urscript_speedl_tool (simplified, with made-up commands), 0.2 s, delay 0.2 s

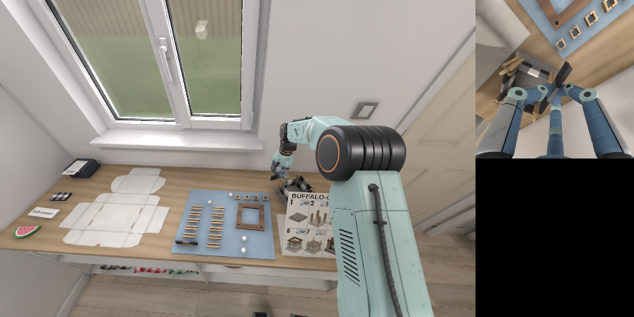R 210 605 524, 0 100 0, -31 0 95, 0, tips 0 -11 145, 6 5 143, -3 4 145. Base. Camera 790, 0 69 73, 100 0 0

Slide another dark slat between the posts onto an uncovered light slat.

speedl(in_tool([-0.149, 0.021, 0.043, 0.02, 0.01, -0.08]), a=5)
rq_move(169)
set_thumb([0.000, 0.000, 0.000])
set_index([0.000, 0.000, 0.000])
set_middle([0.000, 0.000, 0.000])
set_base([0.000, 0.000, 0.00])
